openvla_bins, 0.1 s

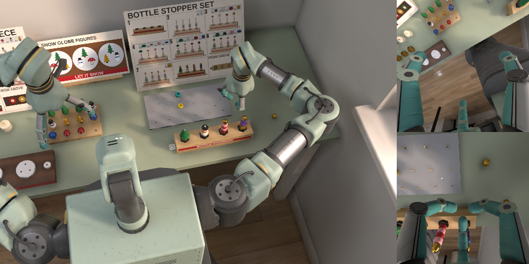R 131 -110 1445, -4 48 88, 94 31 -13, 24, tips 0 -21 133, 18 10 132, -17 10 133. L -360 -37 1073, -3 47 88, 98 -18 13, 142, tips 0 82 147, 71 -41 147, -71 -41 147. Base. Camera 1315, 3 -47 -88

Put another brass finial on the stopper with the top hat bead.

134 120 142 129 115 103 45 128 128 128 128 128 128 128 128 128 128 128 128 128 128 128 255 128 128 128 128 128 128 128 128 128 128 128 128
